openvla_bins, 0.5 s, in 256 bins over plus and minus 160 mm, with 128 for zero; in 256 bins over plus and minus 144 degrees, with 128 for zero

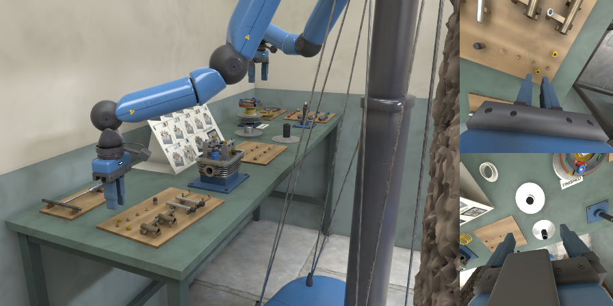R 127 -334 1810, 1 95 30, 60 -24 76, 94. L -290 125 1024, 1 95 30, -33 28 -90, 20. Base. Camera 484, 0 -95 -30

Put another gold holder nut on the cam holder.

128 128 128 128 128 128 255 125 145 131 128 127 127 53 128 128 128
